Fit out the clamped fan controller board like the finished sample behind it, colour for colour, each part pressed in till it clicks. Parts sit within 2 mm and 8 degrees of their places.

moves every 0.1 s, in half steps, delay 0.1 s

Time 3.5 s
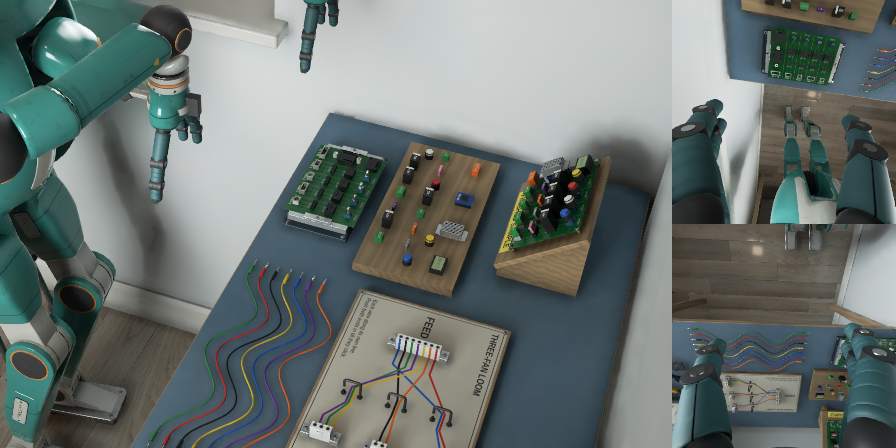C543 R452771576500600500524500597126t500425646i512574647m488574647e403722521 L505764653501600500475500403126t500575645i512426647m488426647e463715714

hold
B501499500
B504495500
B508490500
B512486500
B516482500
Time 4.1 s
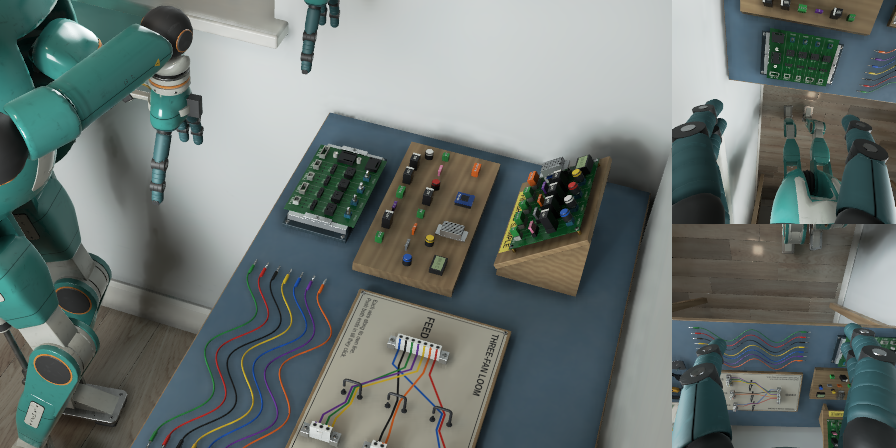C543 R453771573500600500524500597126t500425646i512574647m488574647e405722516 L507764650501600499475500403126t500575645i512426647m488426647e465715710

B519477500
B522473500
B525470501
B527468501
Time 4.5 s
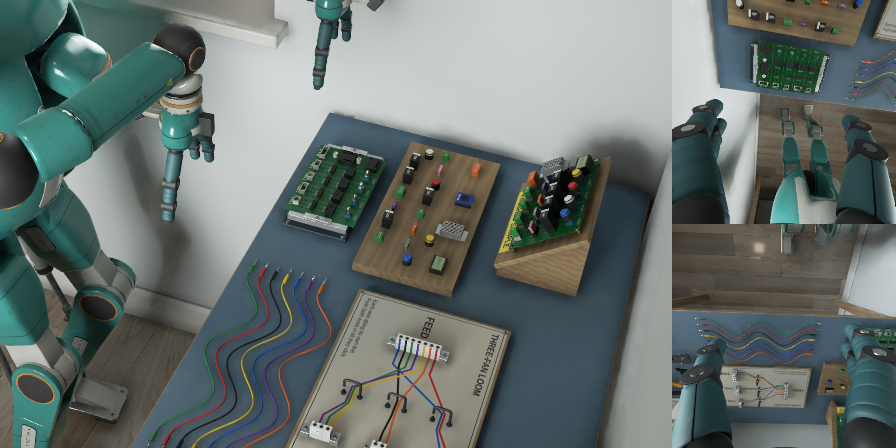C543 R458771563500600500524500597126t500425646i512574647m488574647e410722507 L512764640501600499475500403126t500575645i512426647m488426647e470715701

B528466500
B530464500
B531463500
B531463500
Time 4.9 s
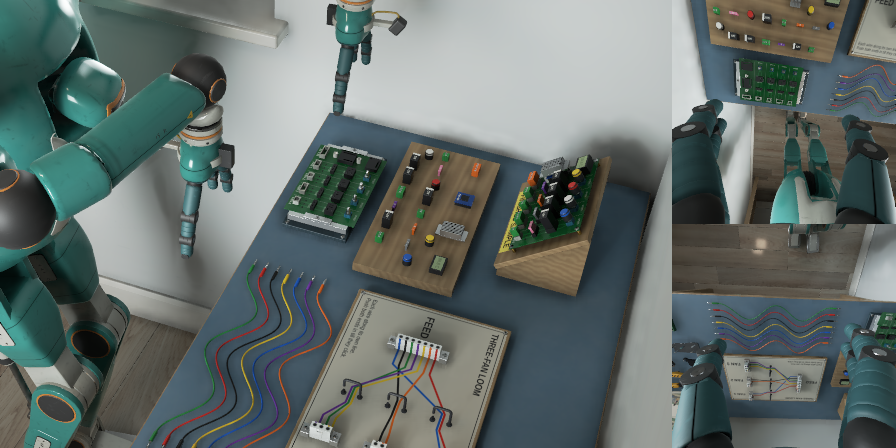C543 R467771546500600500524500597126t500425646i512574647m488574647e418722490 L520764622501600499475500403126t500575645i512426647m488426647e478715683

B530463500
B530464501
B529465501
B528467500
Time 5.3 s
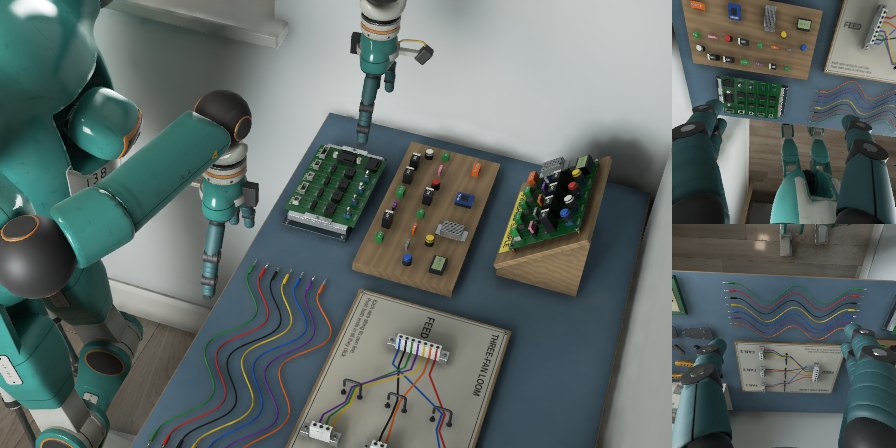C543 R476771527500600500524500597126t500425646i512574647m488574647e427722471 L529764603501600500476500403126t500575645i512426647m488426647e487715664

B526470500
B523473500
B519476500
B516480500
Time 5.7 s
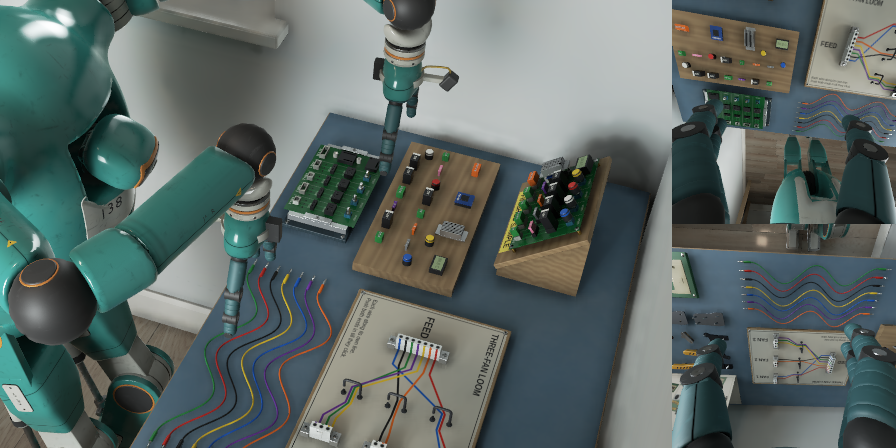C543 R484772511500600500524500597126t500425646i512574647m488574647e435722455 L537764587501600500476500403126t500575645i512426647m488426647e495715649

B513485501
B509489501
B505494500
hold
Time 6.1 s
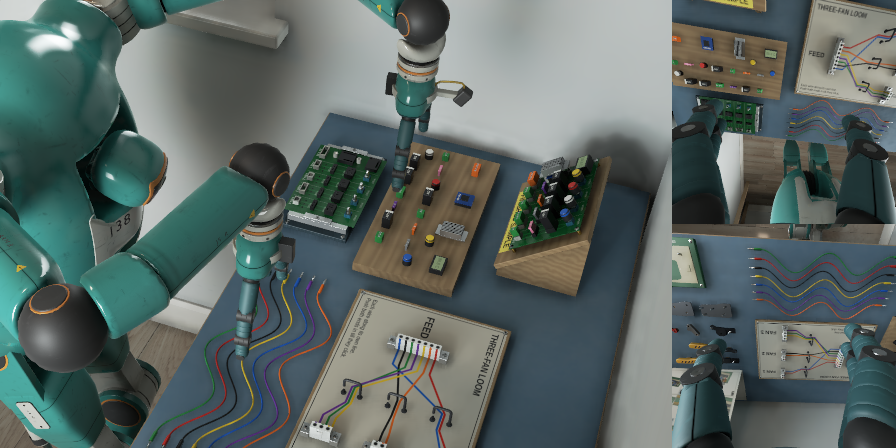C543 R488771502500600500524500597126t500425646i512574647m488574647e439722447 L541764579501600500476500403126t500575645i512426647m488426647e498715641

hold
hold
hold
hold
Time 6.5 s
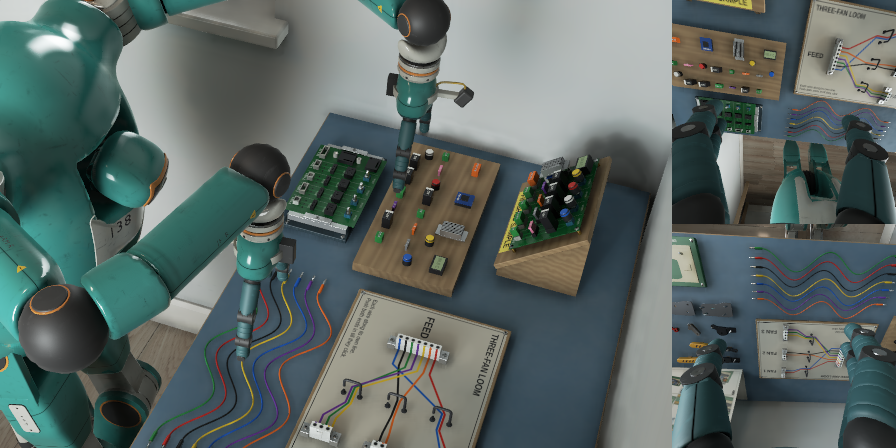C543 R488771502500600500524500597126t500425646i512574647m488574647e439722446 L541764579501600499476500403126t500575645i512426647m488426647e499715640

hold
hold
E501500
E514500
E541501
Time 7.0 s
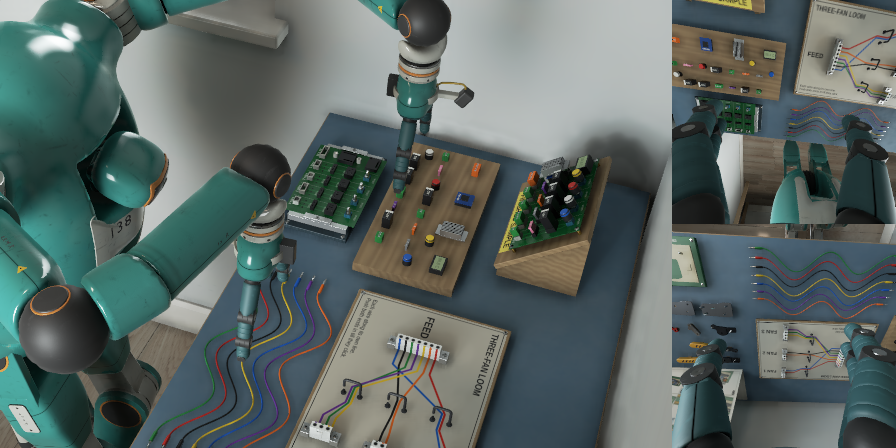C543 R488771502500600500524500597126t500425646i512574647m488574647e439722446 L541764579501600500476500403126t500575645i512426647m488426647e499715640

E575503
E603504
E616504
E610504
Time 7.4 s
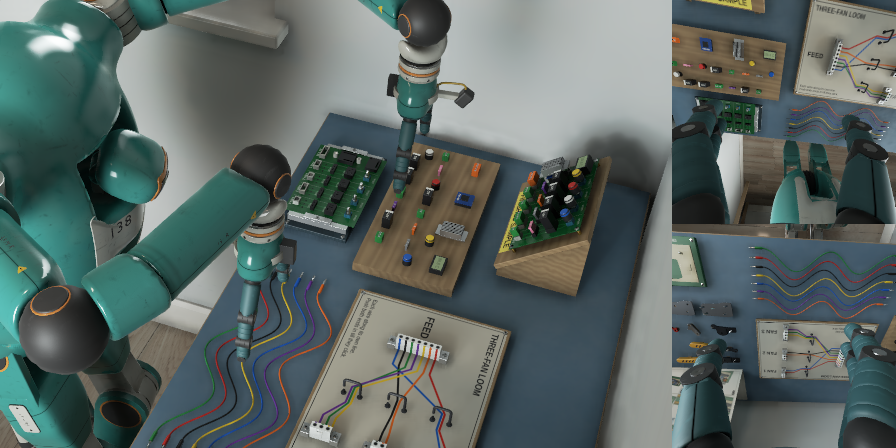C543 R488771502500600500524500597126t500425646i512574647m488574647e439722446 L541764579501600500476500403126t500575645i512426647m488426647e499715640

E586503
hold
hold
hold
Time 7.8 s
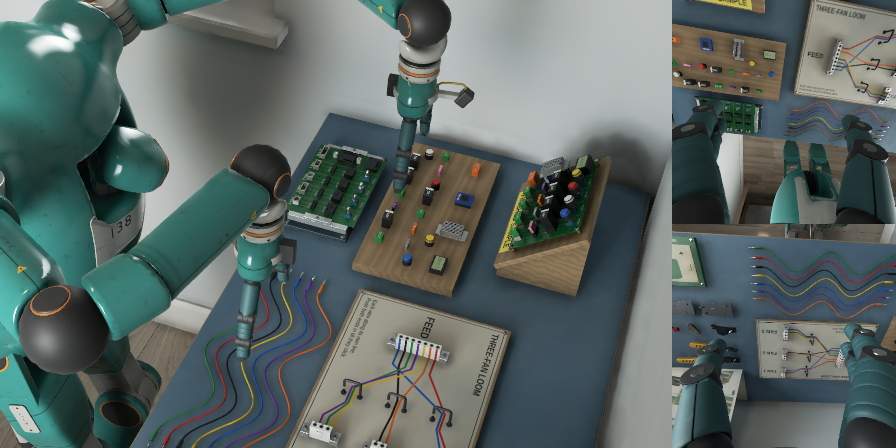C543 R488771502500600500524500597126t500425646i512574647m488574647e439722446 L541764579501600500476500403126t500575645i512426647m488426647e499715640

hold
hold
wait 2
L500496500t500494500i500506500m500506500
L500494500t500488500i500512500m500512500
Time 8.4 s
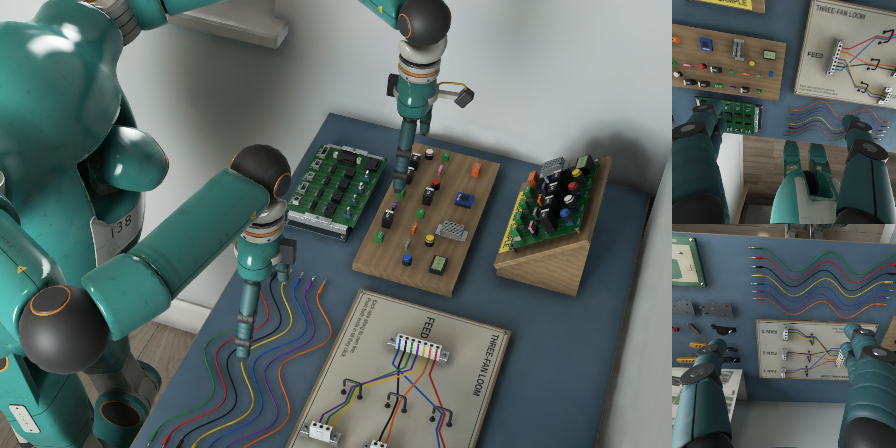C543 R488771502500600500524500597126t500425646i512574647m488574647e439722446 L541764579501600500476500403126t500575645i512426647m488426647e499715640

L500494500t500488500i500512500m500512500
Lt500490500i500511500m500511500
Lt500493500i500511500m500511500
Lt500495500i500511500m500511500
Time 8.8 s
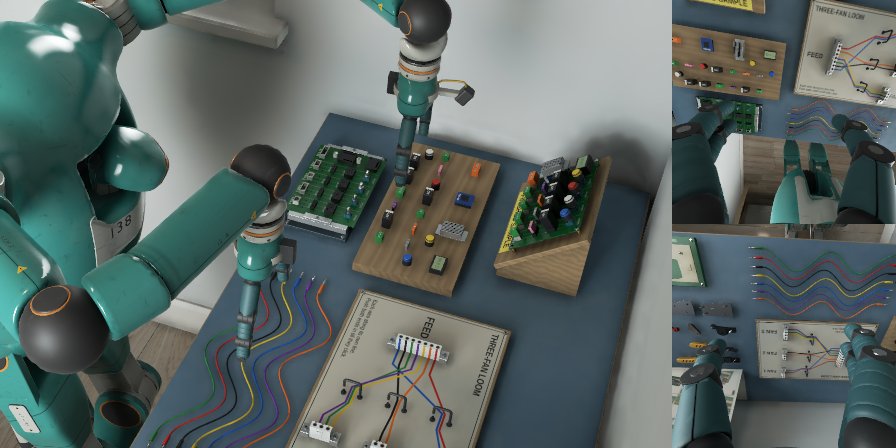C543 R488771502500600500524500597126t500425646i512574647m488574647e439722446 L541763579501600500476500403106t500562646i512439647m488439647e499714640

Lt500495500i500511500m500511500
Lt500494500i500511500m500511500
L499502497t500493500i500511500m500511500
L497504494496498502500t500492500i500511500m500511500
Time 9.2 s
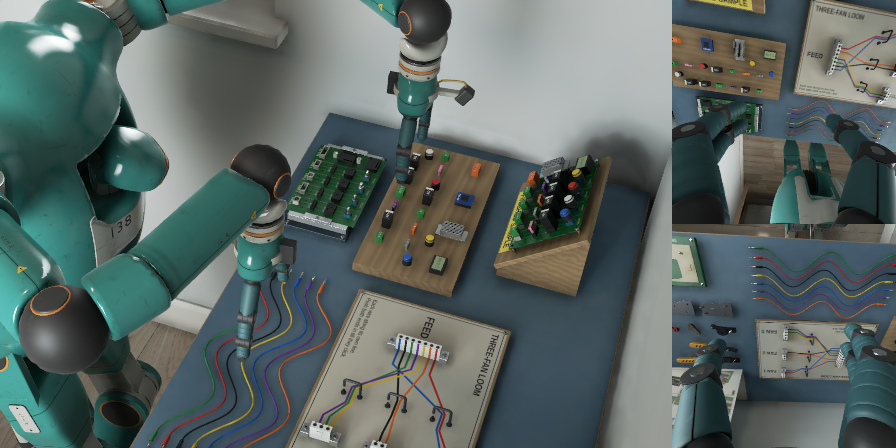C543 R488771502500600500524500597126t500425646i512574647m488574647e439722446 L541763579501600500476500403086t500555646i512452647m488452647e499714640

L494508487492496505500t500491500i500512500m500512500
L490510482489496507500t500491500i500512500m500512500e499502502
L484512472485494510500t500491500i500512500m500512500e499500502
L481512465483490513500t500491500i500513500m500513500e501502503
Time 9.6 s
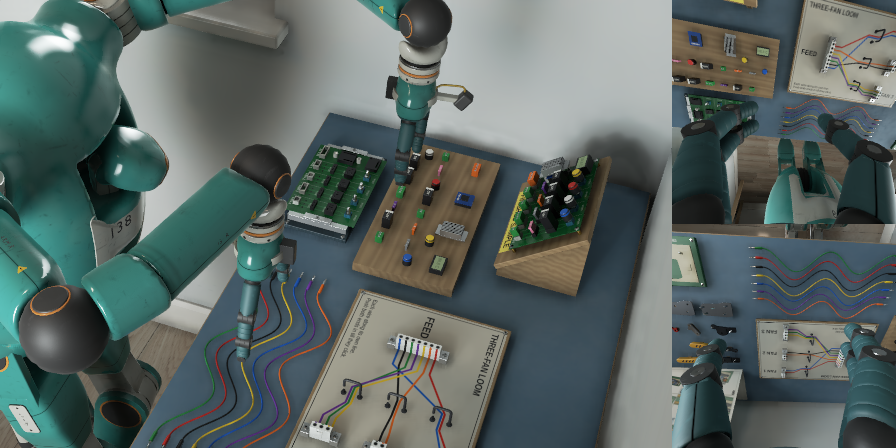C543 R488771502500600500524500597126t500425646i512574647m488574647e439722446 L540764576497600495478494403063t500546646i512466647m488466647e499715640

L477518461479488516500t500489500i500513500m500513500e503508502
L476514453475486518500t500488500i500506500m500506500e502508504
L474508450472482520500t500487500i500505500m500505500e501506503
L473512444470478527500t500487500e502512504
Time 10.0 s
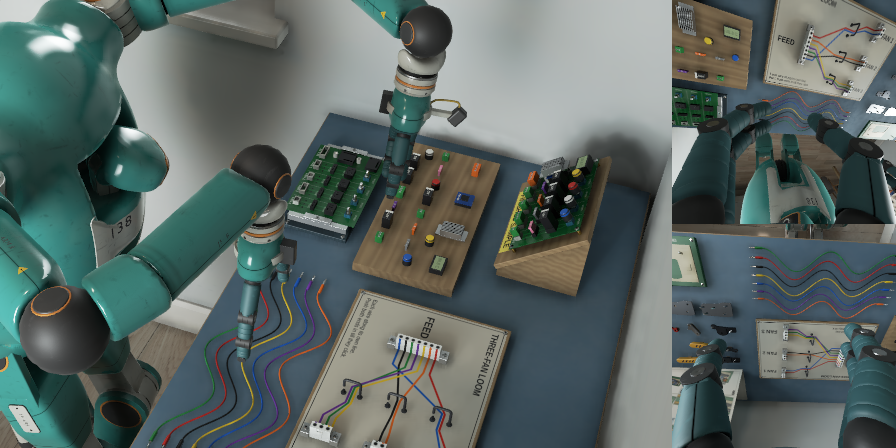C543 R488771502500600500524500597126t500425646i512574647m488574647e439722446 L535767567488597479488477403037t500534646i512479647m488479647e499716640

L473504440468472530500t500495499i500505499m500505499e502510504
L477502437466468533500t500486495i500512496m500512496e502514504
L482492436467464536500t500495499i500502499m500502499e501512505
L489488436468458539500t500498501i500497501m500497501e501512505
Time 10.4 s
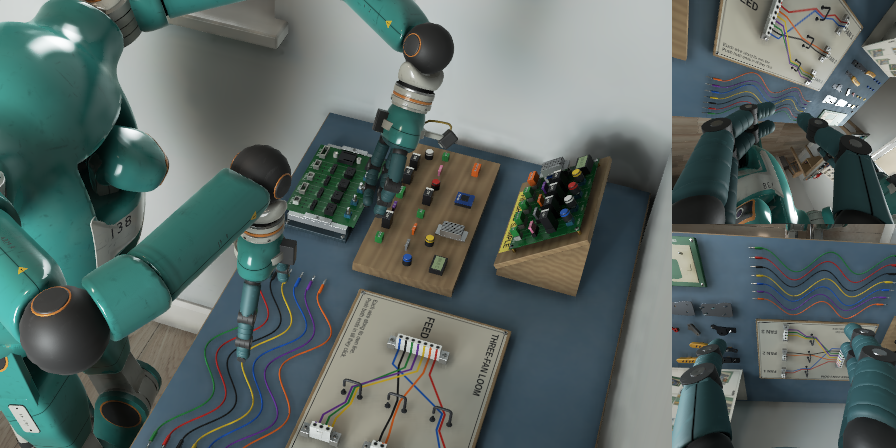C543 R488771502500600500524500597126t500425646i512574647m488574647e439722446 L529768553474585453514456412020t500522645i512484646m488484646e500719641

L499488439467454543500t500503502i500494502m500494502e503516506
L513480443468450546500e500514507
L527484451470444550500e500518507
L542486457472440555500e500518507
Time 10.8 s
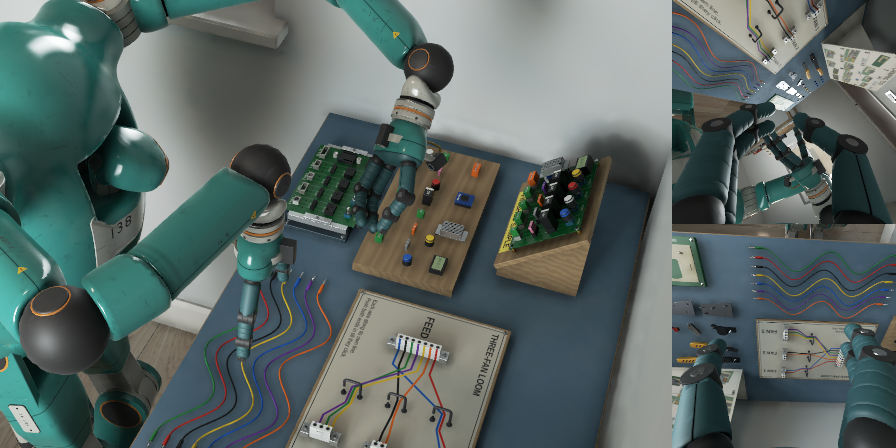C543 R488771502500600500524500597126t500425646i512574647m488574647e439722446 L529764539471561426556448436020t500519645i512482647m488482647e500721642

L558490469474436556500e502518508
L573500478474432559500e501522510
L584506492474428559500e502524513
L592516506476426556500e501530514
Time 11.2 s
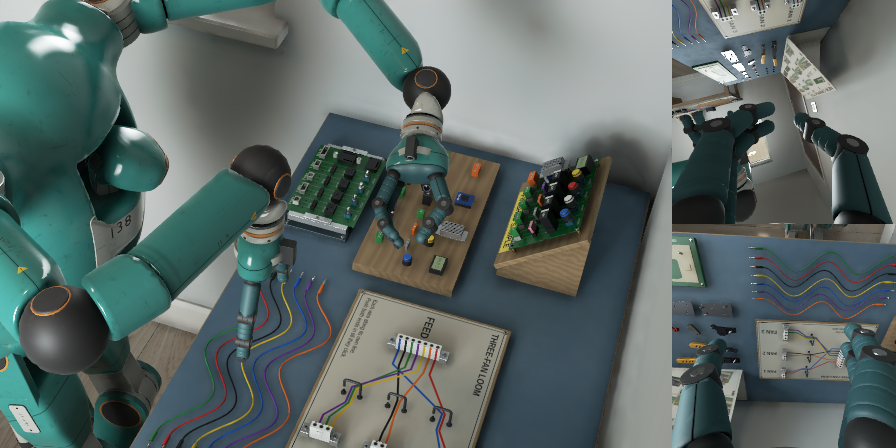C543 R488772502500600500524500597126t500425646i512574647m488574647e439722446 L541762531492535407595473482021t500520645i512482647m488482647e500725643

L596532522478426552500e500540519
L590540537482430545500e498542520
L575560549490432545500e496546523
L560572559497436545500e495548525
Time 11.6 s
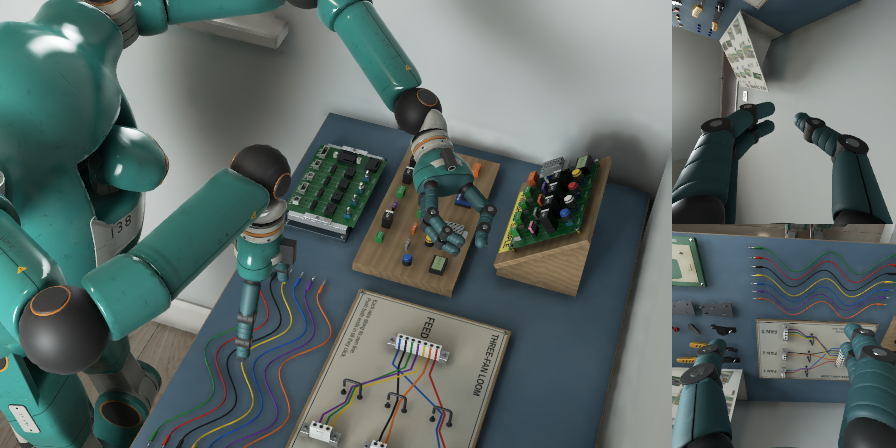C543 R488771502500600500524500597126t500425646i512574647m488574647e439722446 L562768536532524408593513535021t500520645i512482647m488482647e500733646

L543592569504440549500e493550524
L524602577508444553500e491544523
L504604579510448557500e491534520
L491612583513448564500e495526513
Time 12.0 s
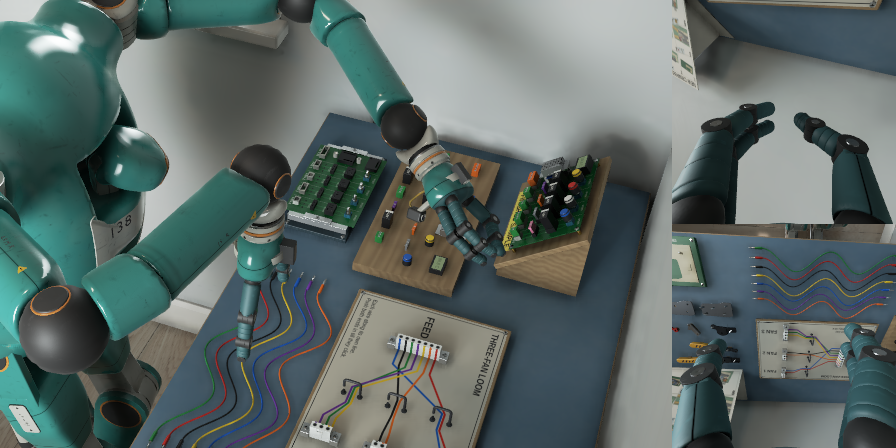C543 R488771502500600500524500597126t500425646i512574647m488574647e439722446 L573786550557542429558541571021t500520645i512482647m488482647e499742651

L483600583513446568500
L481580579511444567500e504488493
L481556575510442562500e506474485
L483536571510440554500e507468481
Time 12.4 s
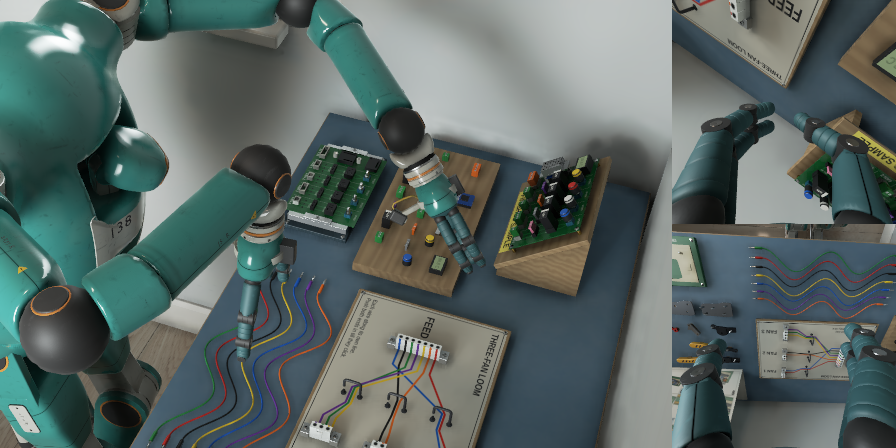C543 R488771502500600500524500597126t500425646i512574647m488574647e439722446 L570809569551575457501550587021t500520645i512482647m488482647e498745653

L485520565509440547500e508464479
L483508560508442542500e508464479
L482500554507444539500e507466481
L483488548507450532500e503468483
